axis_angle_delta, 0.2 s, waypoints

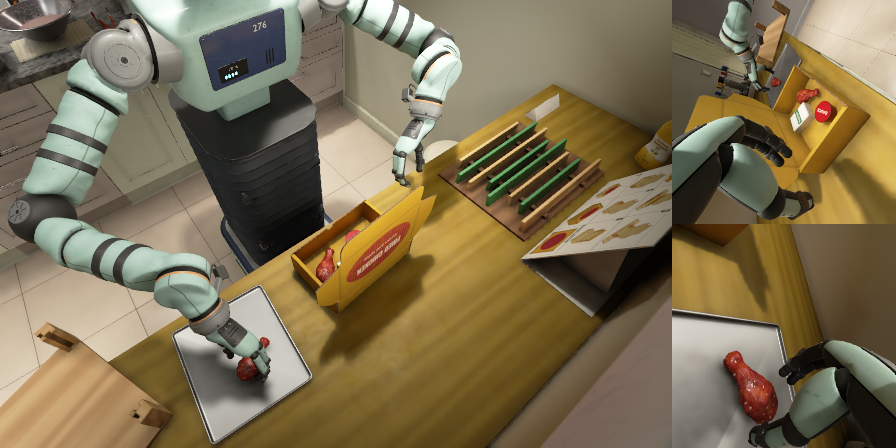R 585 -327 785, 13 -26 -96, 90 43 0, 57, tips 12 5 105, 18 74 105, 3 75 106. L 500 142 895, 34 3 -94, -16 99 -3, 40, tips 13 -13 104, 18 -65 105, 4 -65 106. Base. Camera 822 -278 1445, -47 33 -82, 60 80 -3

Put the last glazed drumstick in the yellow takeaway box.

right position: 0.0 -0.1 -1.3; rotation: -0.27 -0.13 0.95 0.5; gripper: 5.8; thumb: 0.0 0.0 0.0; index: 0.0 0.0 0.0; middle: 0.0 0.0 0.0
left position: 0.0 0.0 0.0; rotation: -0.59 -0.81 -0.01 0.7; gripper: 3.9; thumb: -0.1 0.0 0.0; index: 0.0 0.0 0.0; middle: 0.0 0.0 0.0
base: 0.0 0.0 0.0
